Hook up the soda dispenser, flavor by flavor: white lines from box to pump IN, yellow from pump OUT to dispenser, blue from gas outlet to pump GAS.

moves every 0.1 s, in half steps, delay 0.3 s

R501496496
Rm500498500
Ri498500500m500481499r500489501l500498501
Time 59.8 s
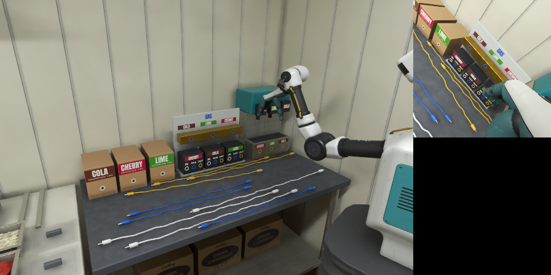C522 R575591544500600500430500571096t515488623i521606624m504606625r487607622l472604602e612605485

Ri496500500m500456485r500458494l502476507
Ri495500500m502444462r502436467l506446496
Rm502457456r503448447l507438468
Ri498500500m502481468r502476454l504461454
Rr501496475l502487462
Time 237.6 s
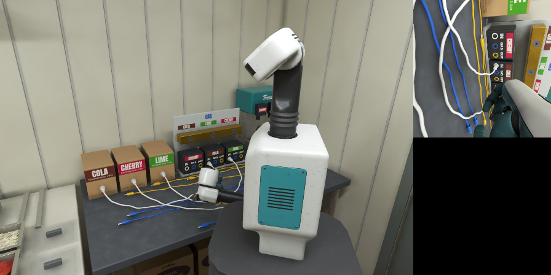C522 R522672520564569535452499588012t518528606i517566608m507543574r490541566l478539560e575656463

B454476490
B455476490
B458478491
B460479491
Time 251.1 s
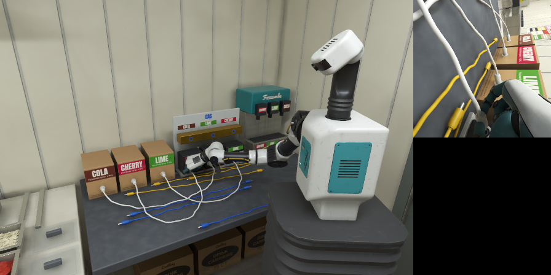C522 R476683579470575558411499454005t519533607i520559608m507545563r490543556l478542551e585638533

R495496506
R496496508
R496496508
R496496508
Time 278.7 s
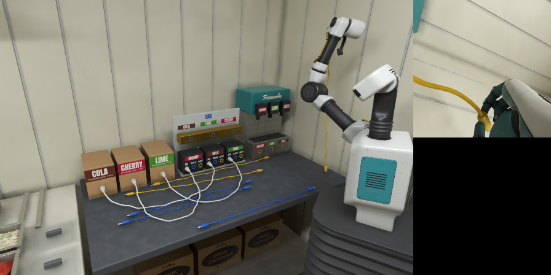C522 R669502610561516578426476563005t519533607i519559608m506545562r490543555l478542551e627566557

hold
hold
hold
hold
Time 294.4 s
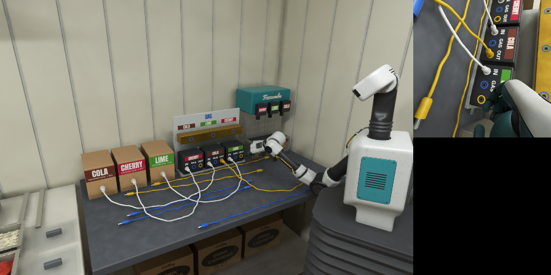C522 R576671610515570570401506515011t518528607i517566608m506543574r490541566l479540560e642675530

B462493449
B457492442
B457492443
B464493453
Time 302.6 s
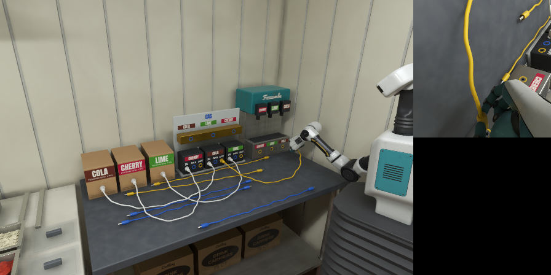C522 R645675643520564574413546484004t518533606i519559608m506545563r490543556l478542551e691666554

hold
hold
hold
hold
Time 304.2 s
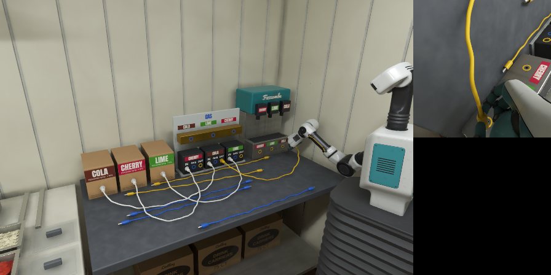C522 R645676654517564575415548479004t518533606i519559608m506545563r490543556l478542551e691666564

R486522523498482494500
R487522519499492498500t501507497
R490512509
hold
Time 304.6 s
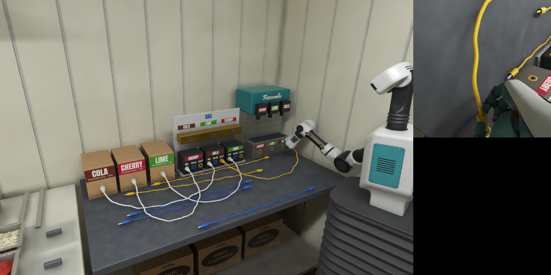C522 R641681659506565576423552462004t518533606i519559608m506545563r490543556l478542551e688662567

R501496497
hold
hold
R499496498
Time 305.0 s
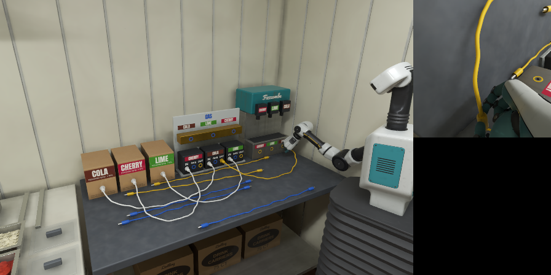C522 R640683661505565576424552461004t518533607i519559608m506545563r490543556l478542551e686660568

R498496501502498499500
R495496504
R495496506500496500500
R494498506500496500500
R496498508
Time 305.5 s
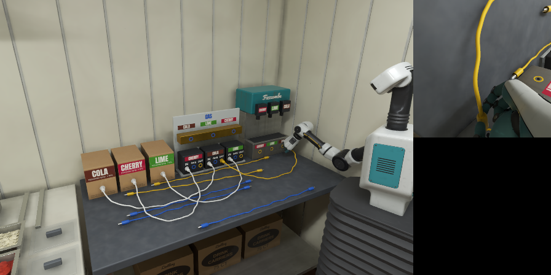C522 R640684661505565576424552461004t518533607i519559608m506545563r490543556l478542551e686660569

R495498506500498500500
R495496506503496501500
R495496506
R496496508
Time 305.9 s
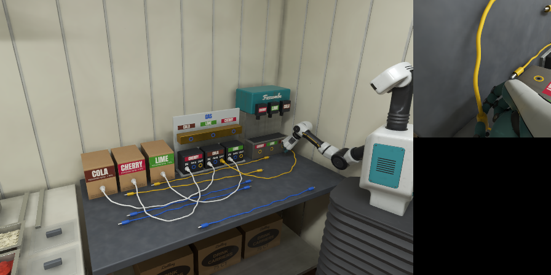C522 R639684663504564576425552459005t518533607i519559608m506545563r490543556l478542551e685658570

R494494508500498500500
R494496506
R495496506
R497498505
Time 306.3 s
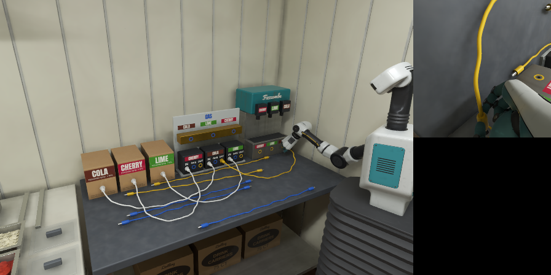C522 R638684665502564577426552459004t518533607i519559608m506545563r490543556l478542551e684657570

R498496507
R496496508
R496496508
R494494508t501509496i501490493
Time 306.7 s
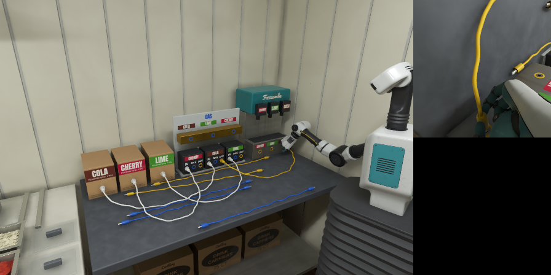C522 R637684667501564577426552458005t518533607i519559608m506545563r490543556l478542551e682655572

R495496510t501511496i502488493
Rt501512495i503487492
R499494503t500514494i502485491
Rt499516492i498484489
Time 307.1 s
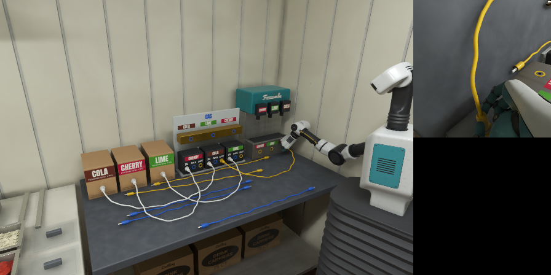C522 R636684668501564577426552458005t519533606i519559608m506545563r490543556l478542551e681653573

Rt500517491
Ri498484489
hold
hold
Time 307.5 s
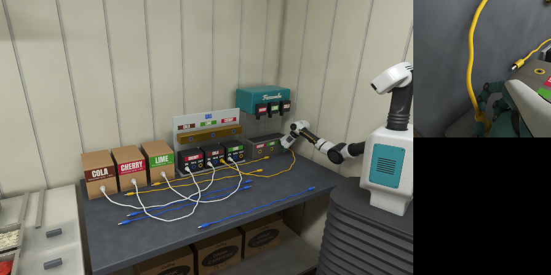C522 R636684669502564577426552458004t519533606i524558607m506545563r490543556l478542551e680652573

R499494503505498503500
R497494503510494505500
R497494503515492508500
R497494503515490508500
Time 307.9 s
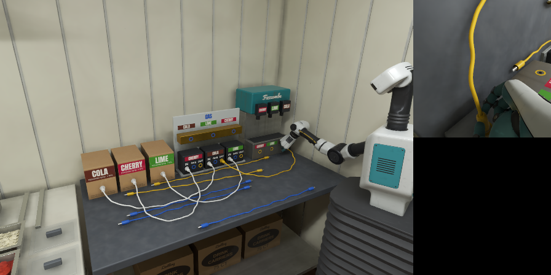C522 R636685669501564577426552458005t519533607i519559608m506545563r490543556l478542551e680652573

R495494506513494507500
R493494511
R490494516i503484490
R489492518
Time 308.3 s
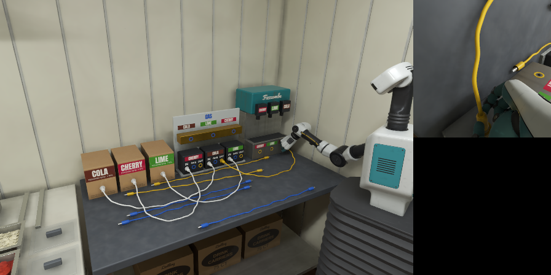C522 R635684669495558581426553458005t520532607i519558608m506545563r490543556l478542551e684656571

R488494523
R488494523
R490494520
hold
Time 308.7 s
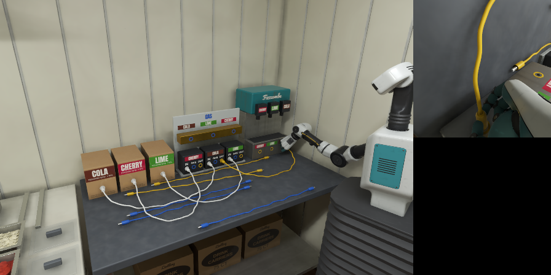C522 R635684670494556582426553458005t522532606i519558607m506545563r490543556l478542551e683655571

hold
R493492513
hold
hold
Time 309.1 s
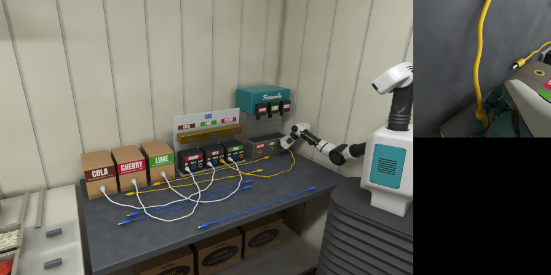C522 R634684672494557582426553458004t524533605i519558606m506545563r490543556l478542551e682654572

R494490514
R494488514
hold
R492490513
R494490514
hold
R496492514
R496490514
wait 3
R496486514
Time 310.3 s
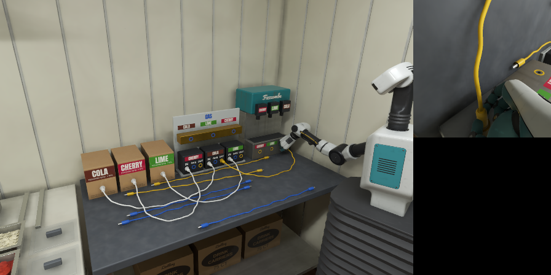C522 R634684672493557582426553458004t524533605i519559607m506545563r490543556l478542551e682653573

R494484514
R494486514
R493488513
R495492512
R497492511
R500490513
hold
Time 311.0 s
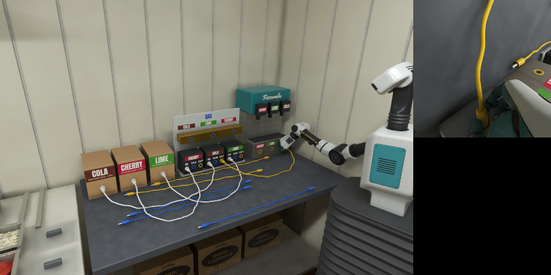C522 R634684672493556582426553458003t524534605i519559607m506545563r490543556l478542551e682653573

hold
R497488511
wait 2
R499492503
R501494496t498512494i502487493
Rt499504498i501495498
R501494496t500499500i500501500
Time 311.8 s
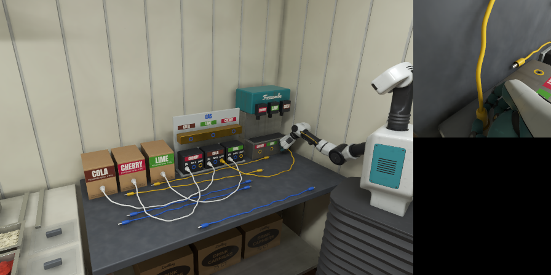C522 R634684672492556583426553458003t524534605i519559607m506545563r490543556l478542551e682653573

Rt501497501i500503500
Rt501495501i500505500
Rt497494501i499506499m500499505r500498504l501499504
Rt495496501m500500506r500499504l500498504
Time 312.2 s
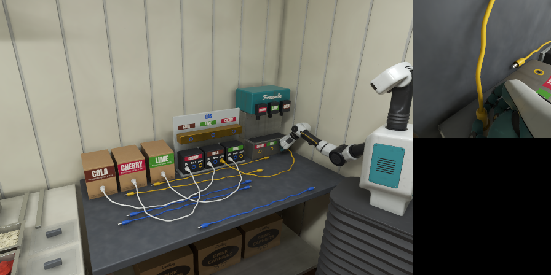C522 R634684672493556583426553458004t523533606i518559608m506545563r490543556l478542551e683654572

Rt494499500i499502500m500500506r500498507l501498508
R501492496t496497499i499504500m500500506l500499507
R505476488m500499505r500500503l500500506
R510456478503502501500m500499504r500500502l500500505
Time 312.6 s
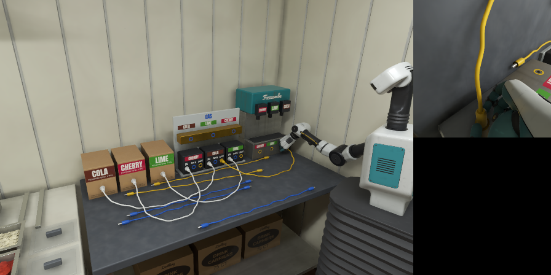C522 R634684672493556583426553459013t521527607i517565607m506544567r490541559l479540553e683655572

R514434458505510503500t499499500i500501500r500500502l501500502
R516424438508518506500m500500501l501500499
R512420425511522507500
R509428424509522508500r500500501l500500498
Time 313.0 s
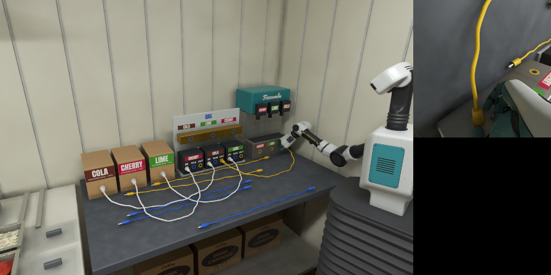C522 R634680670493555583425553459017t518524606i517569607m506544573r490541564l478539561e684656571

R507442437506518505500
R506458454505512503500
R502476474
hold
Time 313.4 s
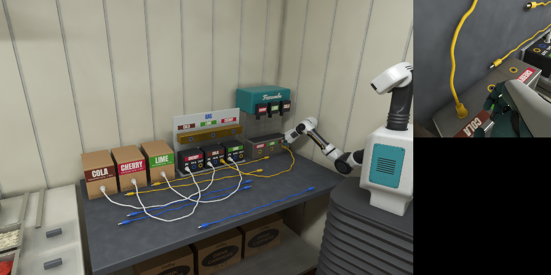C522 R637666657502550587419551472018t517524606i517569607m506544574r490541565l479539560e689664565

hold
hold
hold
R501496496
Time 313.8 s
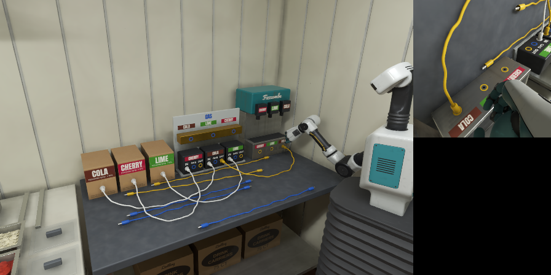C522 R638660652506548587417551478018t517524606i517569607m506544574r490541566l479539560e688666562

B500501500
B503508503
B507520509
B512534514
B516545518
B519553522
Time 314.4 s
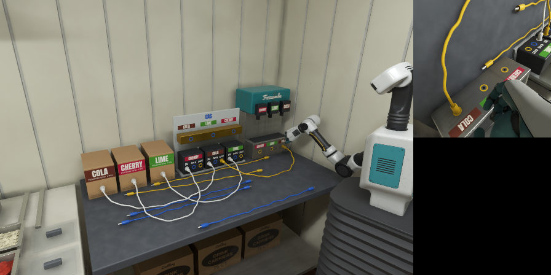C522 R638660651505548587417550477018t517524606i517569607m506544574r490541566l479539560e687666562

B520556523
B519554522
B516547520
B513538516
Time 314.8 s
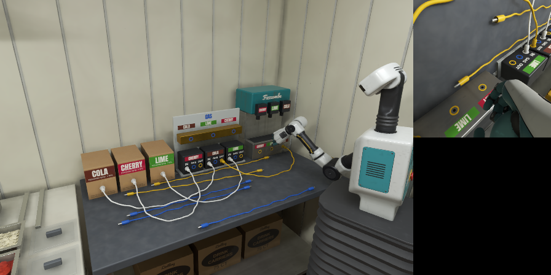C522 R610660640501548588418551473018t517524606i517569607m506544574r490541566l479539560e664666553

B509525511
B504512505
B504508504
B509516507
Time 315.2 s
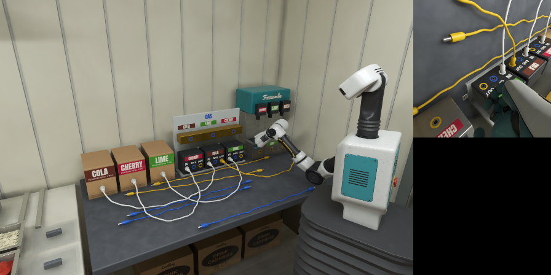C522 R580660626496548588420551468018t517524606i517569607m506544574r490541566l479539560e641666544

B515529513
B521542518
B525550522
R492496494 B526553523
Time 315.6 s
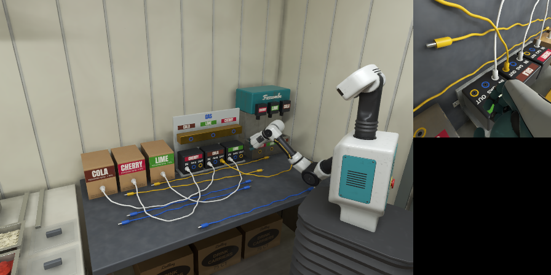C522 R574661623494548587420550467018t517524606i517569607m506544574r490541566l479539560e633666541

B526551522
B524546520
B519537517
B513526512
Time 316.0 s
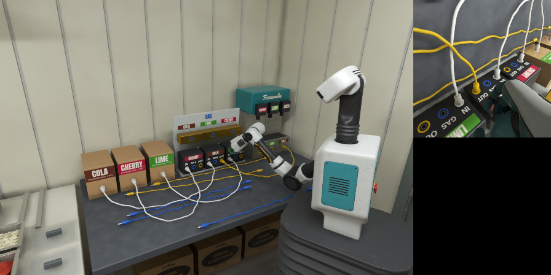C522 R540660607489548587423551462018t517524606i517569607m506544574r490541566l479539560e606666530

B506513506
hold
hold
hold
